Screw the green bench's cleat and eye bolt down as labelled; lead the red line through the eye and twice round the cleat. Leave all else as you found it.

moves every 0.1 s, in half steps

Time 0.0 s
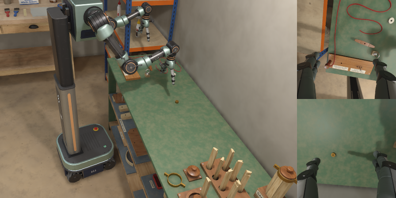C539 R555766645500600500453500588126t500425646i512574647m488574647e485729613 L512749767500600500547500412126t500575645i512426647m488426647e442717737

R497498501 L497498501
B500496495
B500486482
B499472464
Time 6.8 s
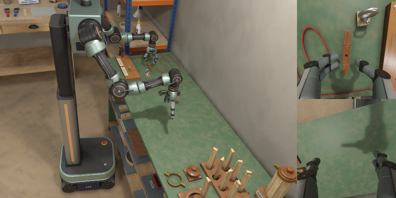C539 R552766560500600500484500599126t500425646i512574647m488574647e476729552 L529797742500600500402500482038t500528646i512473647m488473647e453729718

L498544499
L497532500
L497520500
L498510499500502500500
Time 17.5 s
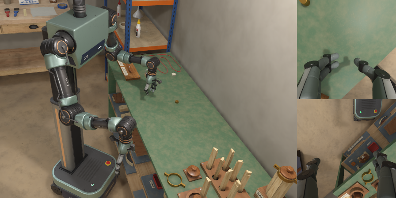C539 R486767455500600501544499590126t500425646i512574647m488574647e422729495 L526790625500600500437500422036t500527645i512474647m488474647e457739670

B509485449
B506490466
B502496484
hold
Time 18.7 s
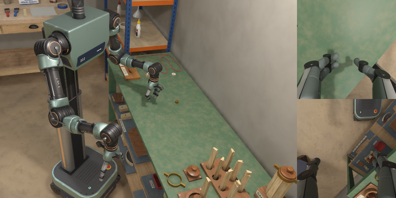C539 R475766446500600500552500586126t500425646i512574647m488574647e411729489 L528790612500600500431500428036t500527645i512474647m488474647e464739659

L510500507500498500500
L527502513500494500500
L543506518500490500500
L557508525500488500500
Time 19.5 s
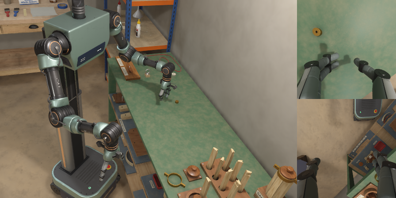C539 R475766446500600500552500586126t500425646i512574647m488574647e411729489 L553794623499600500445500417036t500527645i512474647m488474647e481734661

L592514539500480498500
L588512537500480498500
L578510534500484498500
L564508527500486498500
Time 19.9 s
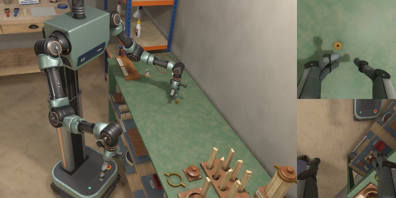C539 R475766446500600500552500586126t500425646i512574647m488574647e411729489 L570797630500600499456499410036t500527645i512474647m488474647e494729657

L547506522500490498500
L531504514502494500500
L515500509502496500500
hold
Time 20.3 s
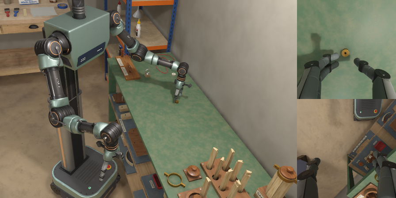C539 R475766446500600500552500586126t500425646i512574647m488574647e411729489 L577798632499600500460500408036t500527645i512474647m488474647e501726653

hold
hold
L504508502500506498500
L510522503500510498500
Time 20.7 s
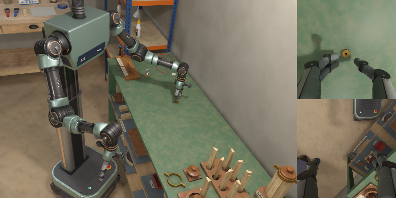C539 R475766446500600500552500586126t500425646i512574647m488574647e411729489 L577799633500600500458500409036t500527645i512474647m488474647e501726652

L508532504500510498500
L504538502500506500500
L500536500
L498526500
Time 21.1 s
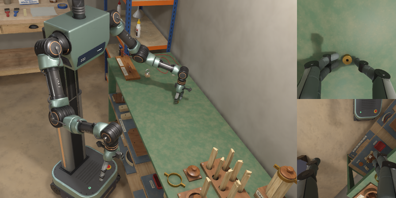C539 R475766446500600500552500586126t500425646i512574647m488574647e411729489 L579807633500600500455500411036t500527645i512474647m488474647e503725648

L496516502500500498500
L496510502
hold
hold
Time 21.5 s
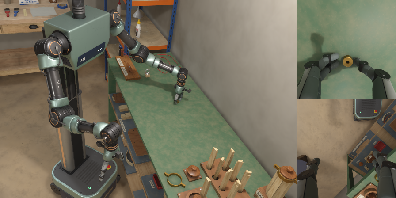C539 R475766446500600500552500586126t500425646i512574647m488574647e411729489 L578809633501600500455500411036t500527645i512474647m488474647e504725647

hold
Lt500492500i500509500m500509500
Lt500497499i500503499m500502499
L498498500t500489497i500509498m500509498
Lt500495500i500506500m500505500
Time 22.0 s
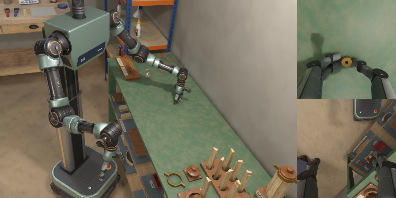C539 R475766446500600500552500586126t500425646i512574647m488574647e411729489 L579810633501600500455500411023t500520644i512480646m488480646e504725647

Lt500497501i500504501m500503501
Lt500504502i500503501m500498501
Lt500497499i500503499m500503499
Lt500486494i500510496m500512496
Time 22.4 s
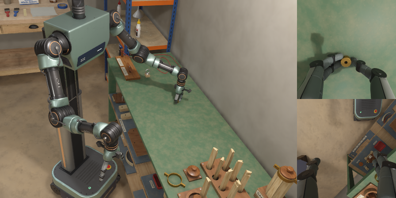C539 R475766446500600500552500586126t500425646i512574647m488574647e411729489 L579810633501600500455500411020t500519645i512484646m488481646e504725647

Lt500476489i500517493m500519493
Lt500482493i500513495m500515495
L498490500t500485494i500511496
L498478500500498500500
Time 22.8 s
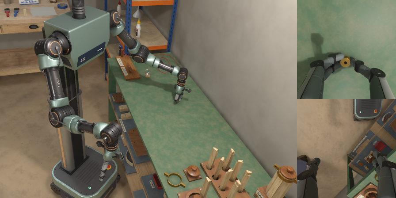C539 R475766446500600500552500586126t500425646i512574647m488574647e411729489 L579809633501600500455500411015t500516644i512486645m488482646e504725647

L488464503500490500500t500486494i500510496
L472450507500476500500m500514495
L447448513500466500500i500509496
L419458518500460500500
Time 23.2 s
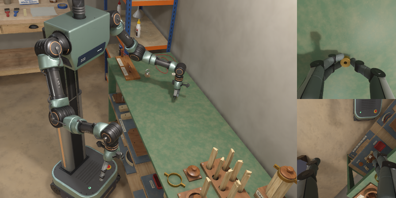C539 R475766446500600500552500586126t500425646i512574647m488574647e411729489 L571799635501600500472500404015t500516644i512486645m488482646e497728656

L397468521498458500500t500483492i500512495m500517493
L389472522498456500500t500481491i500514494m500518492
L385470522498454500500m500518493
L385470524500454502500
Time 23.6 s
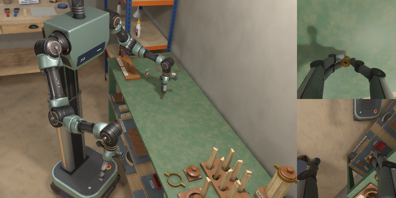C539 R475766446500600500552500586126t500425646i512574647m488574647e411729489 L548793639502600500504500400015t500516644i512487645m488482646e481725678

L389472524500456502500m500518493
L407476519498460502500
L423480514498468500500
L445484511498476500500
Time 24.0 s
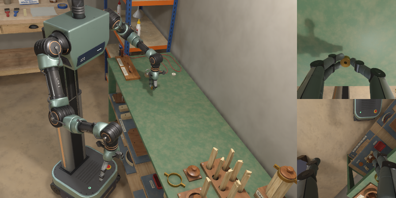C539 R475766446500600500552500586126t500425646i512574647m488574647e411729489 L530789643501600500529500404015t500516644i512487645m488482646e475711696

L460490508500484502500
L482494505500492502500t500482492i500512495
Lt500487495i500508497m500513495
hold
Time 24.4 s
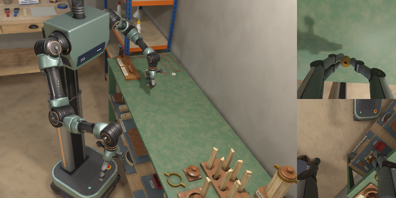C539 R475766446500600500552500586126t500425646i512574647m488574647e411729489 L526788644501600500534500406015t500516644i512487645m488482646e476704700

hold
B498501501
B492505504
B482512508
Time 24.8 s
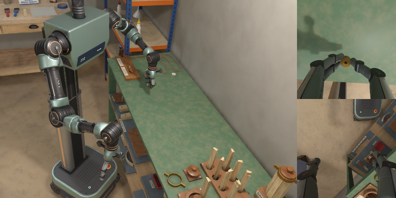C539 R475767448500600501551500586126t500425646i512574647m488574647e411729490 L525788646500600500535500406015t500517645i512487645m488482646e475704701

B470520513
B461526518
B453530522
B447533524
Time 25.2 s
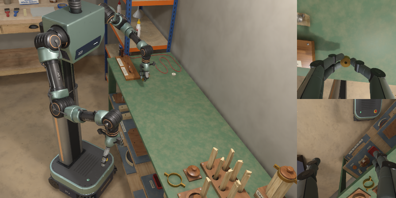C539 R473766470500600500546500589126t500425646i512574647m488574647e407729506 L513788671500600500540500408015t500517645i512487645m488482646e462703721

B444535525
B443536526
B447534524
B451531523
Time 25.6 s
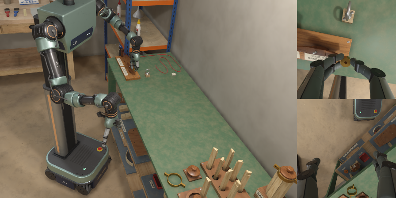C539 R469766500500600500540500592126t500425646i512574647m488574647e401729531 L494788703501600500546500411015t500517645i512487645m488482646e439704748

L498498496 B457527520
B466522516
B476516511
B488508506
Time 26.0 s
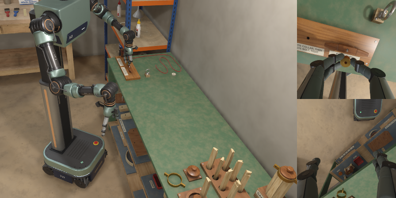C539 R466765517500600500536500593126t500425646i512574647m488574647e397729547 L482788721501600499550499413015t500517645i512487645m488482646e423705765

hold
hold
Li500507498
hold
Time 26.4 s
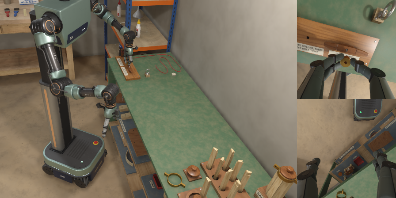C539 R467767515500600500536500593126t500425646i512574647m488574647e396729548 L483788719500600500550500414015t500517645i512486646m488482646e422705766

hold
hold
hold
hold
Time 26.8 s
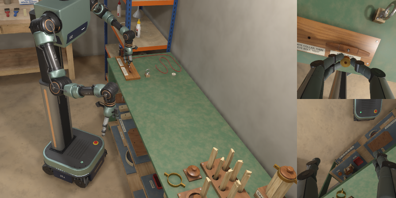C539 R466766517500600500536500593126t500425646i512574647m488574647e396729548 L482788721500600500550500414015t500517644i512486646m488482646e423704767

hold
hold
hold
hold
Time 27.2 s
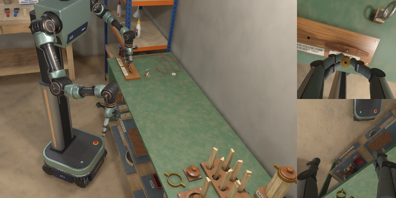C539 R467766516500600500536500593126t500425646i512574647m488574647e396729548 L482788720500600500550500414015t500517644i512486646m488482646e422704767

hold
hold
hold
hold
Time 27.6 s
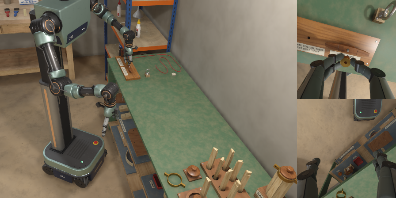C539 R466766517500600500536500593126t500425646i512574647m488574647e396729548 L482788720500600500550500414015t500517644i512486646m488482646e422704767

hold
hold
hold
L500500502500496500500
L506502503500490500500
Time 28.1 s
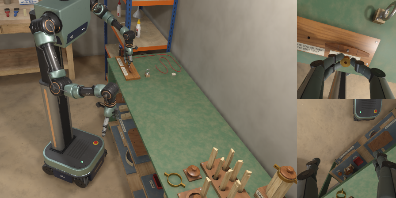C539 R466766517500600500536500593126t500425646i512574647m488574647e396729548 L483789720500600500552500415015t500517644i512486646m488482646e422705766

L511504505500484500500
L517506506500480500500
L517512506500480500500
L513516506500482500500
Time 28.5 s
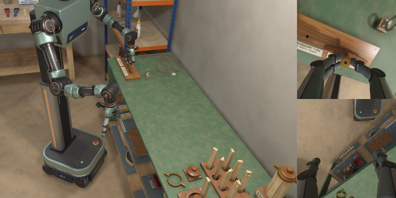C539 R466766517500600500536500593126t500425646i512574647m488574647e396729548 L486791722500600500563500422015t500517644i512486646m488482646e422709764

L506516503
L502514500500496498500
L498510500
L498506502t500488495
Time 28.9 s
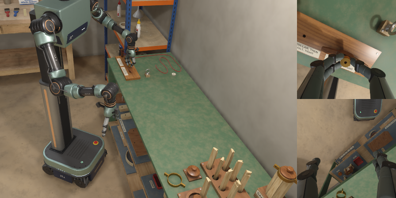C539 R466766517500600500536500593126t500425646i512574647m488574647e396729548 L487794722500600500566500424015t500517644i512486646m488482646e421713761

L498504500
L498504500
hold
hold
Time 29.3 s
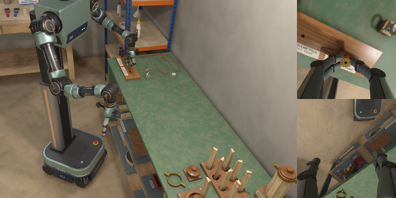C539 R466766516500600500536500593126t500425646i512574647m488574647e396729548 L487795722500600500565500424015t500517645i512487646m488483646e421714760

hold
hold
L498496498500546500500t500486495m500514495
L499496496500594500500t500483493i500509497m500516494
L497498496500618500500t500481492i500511496m500518493
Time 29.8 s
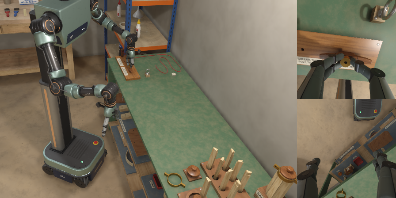C539 R466766517500600500536500593126t500425646i512574647m488574647e396729548 L487795721500600500529500404015t500517645i512486646m488482646e420715760

L497498494500618500500t500482492
L495496493500620500500t500484493i500510497m500517494
L493496495500618500500i500510496m500517493
L493498495500622500500i500510496
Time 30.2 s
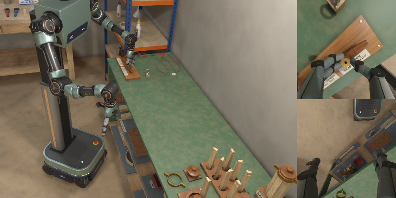C539 R466766517500600500536500593126t500425646i512574647m488574647e396729548 L486795721500600501447501415015t500516645i512486646m488482646e420715759

L491498495500622500500t500485493m500517493
L490496497498622500500i500509497
L488498499498624502500
L488498499500624502500
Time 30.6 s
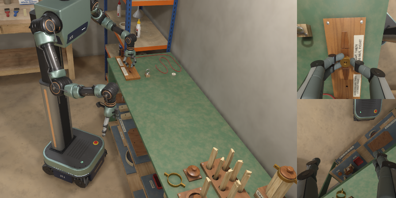C539 R467766517500600500536500593126t500425646i512574647m488574647e396729548 L486795721500600500401500487015t500516644i512486646m488482646e420714760

L488496501500626500500
L488496501500622500500
L490498503500622500500
L490498503500618502500
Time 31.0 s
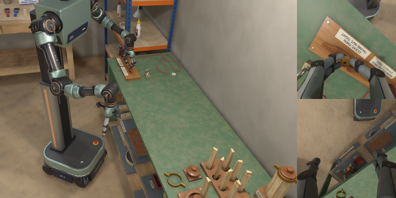C539 R467766517500600500536500593126t500425646i512574647m488574647e396729548 L485795722501600500427501568015t500516644i512486646m488482646e419713761

L489498505502616502500
L491498505502616502500
L493498505500616500500
L493498505500620500500
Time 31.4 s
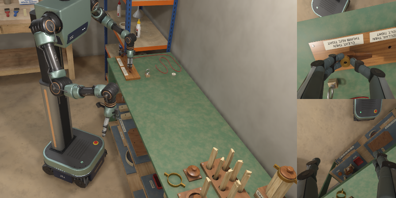C539 R467766516500600500536500593126t500425646i512574647m488574647e396729548 L485795722501600499501501600015t500516645i512487646m488482646e420712762

L495496505502620500500
L495498505502618502500
L497498506502620502500
L498498504502620500500
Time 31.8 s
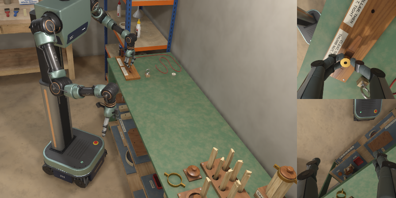C539 R466766516500600500536500593126t500425646i512574647m488574647e396729548 L486795723500600500576500565015t500516645i512487646m488482646e420712762

L498498504502618500500
L500496504500620500500
L500498502500620500500
L500498500502610500500
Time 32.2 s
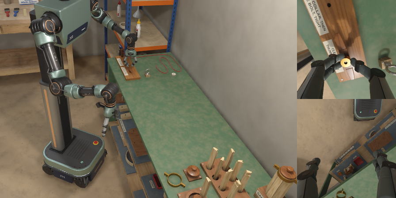C539 R466766516500600500536500593126t500425646i512574647m488574647e396729548 L487795722500600500599500487015t500517645i512487646m488483646e421713761

L500496502502572500500
L498496502500530500500
hold
hold
L498498504t500487495i500507497m500513495
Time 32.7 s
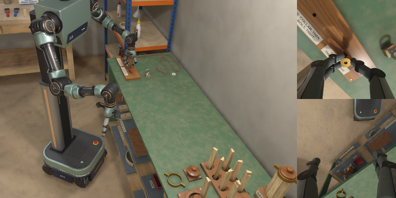C539 R466766516500600500536500593126t500425646i512574647m488574647e396729548 L487795722500600500594500465015t500517645i512487646m488483646e421714761

Lt500496498i500502499m500504498
Lt500501500i500499500m500499500
Lt500502500i500498500m500498500
Lt500503500i500496500m500497500
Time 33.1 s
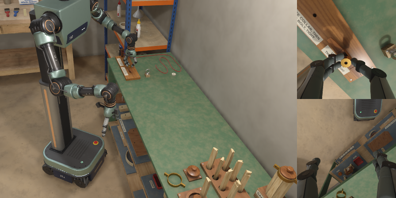C539 R466766516500600500536500593126t500425646i512574647m488574647e396729548 L487795722500600500594500465019t500519645i512486646m488480646e421713761

Lm500497500
L498498500t500502500
Lt500501500i500498500
L498498500500492500500t500501500i500496500m500501500
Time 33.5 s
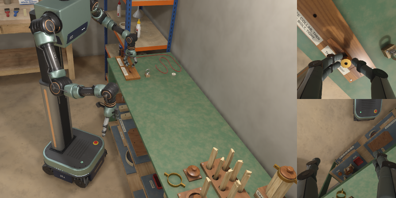C539 R466766517500600500536500593126t500425646i512574647m488574647e396729548 L487795723500600500594500466024t500521645i512483646m488478646e421713761

L496498501500454500500i500496500m500500501
L494498501500410500500t500501500
L492498501500388500500
L492498501500386500500i500499501
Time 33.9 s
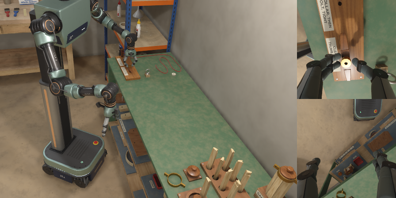C539 R466766517500600500536500593126t500425646i512574647m488574647e396729548 L486795723500600500596500527027t500522645i512479646m488478647e421713761

L492498501500382500500
L494496499500384500500
L494496499500386500500
L494498497500382500500
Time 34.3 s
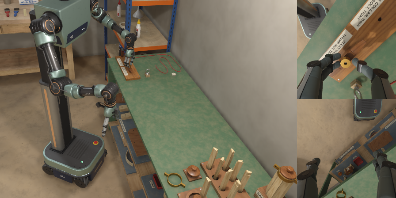C539 R466766517500600500536500593126t500425646i512574647m488574647e396729548 L485795723500600500545500589027t500522645i512478647m488478647e420712762

L494498497500382500500
L494498497500384500500
L496498498500382500500
L497498496500382500500
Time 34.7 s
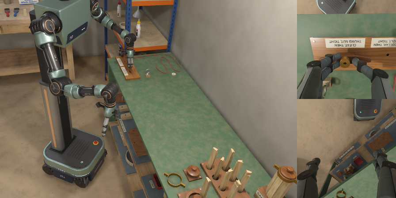C539 R466766516500600500536500593126t500425646i512574647m488574647e396729548 L485795722500600500464500593028t500522645i512478647m488477647e420712762

L499498496500382500500m500501499
L499498496500382500500
L498498498500384500500
L498498498500382500500
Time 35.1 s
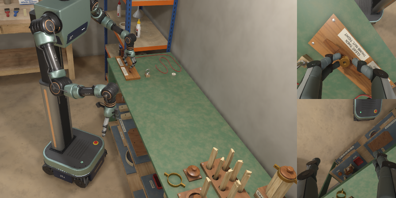C539 R466766516500600500536500593126t500425646i512574647m488574647e396729548 L485795721500600500406500535028t500522645i512478647m488477647e420713761

L498498498500382500500
L500498498500384500500m500502500
L500498498500384500500
L500498498500382500500
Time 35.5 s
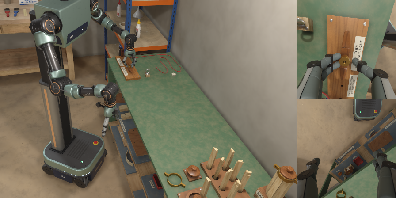C539 R466766517500600500536500593126t500425646i512574647m488574647e396729548 L485795721500600500411500454027t500522645i512478647m488478647e420714760

L500498500500384500500m500501500
L500498500500384500500
L500498500500384500500m500499500
L500498500500384500500
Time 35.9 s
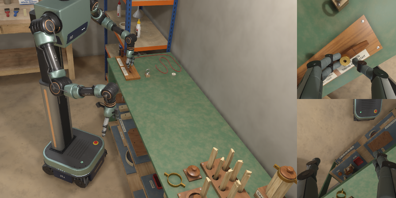C539 R466766517500600500536500593126t500425646i512574647m488574647e396729548 L486795721500600500474500403027t500522645i512478647m488478647e420714760

L500498502500382500500
L500498502500384500500
L500498502500384500500
L500498502500390500500
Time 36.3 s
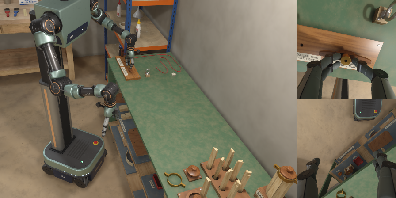C539 R466766517500600500536500593126t500425646i512574647m488574647e396729548 L486795721500600499554500416027t500522645i512478647m488478647e420714760

L498498502502430500500
hold
L498496500500496498500
hold
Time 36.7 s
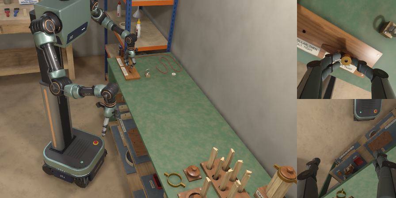C539 R466766516500600500536500593126t500425646i512574647m488574647e396729548 L486795721500600500571500429027t500522645i512478647m488478647e420714760

hold
Lt500497501i500505500m500504500
Lt500496501i500506500m500505500
Li500506500m500505500
Lt500495500i500504500m500505500
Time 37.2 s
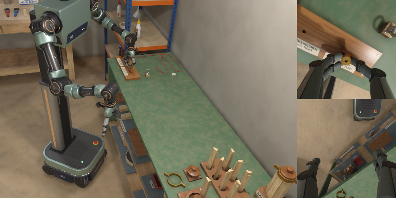C539 R466766517500600500536500593126t500425646i512574647m488574647e396729548 L486795721500600500571500429021t500520646i512482647m488481647e420714760

Lt500495498i500504498m500503499
Lt500489495i500509496m500507497
L498500500500508500500t500486494i500512495m500509496
L496498500500546500500t500488495i500510496m500507497
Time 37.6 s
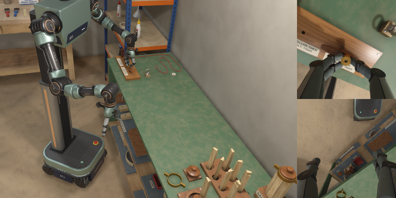C539 R466766517500600500536500593126t500425646i512574647m488574647e396729548 L486795721500600500567500425017t500518645i512484646m488484646e420714760

L496498500500588500500t500487495i500511496m500508497
L494498499500612500500
R496498500 L494498497500618500500t500486495i500512496
L494498499500620500500
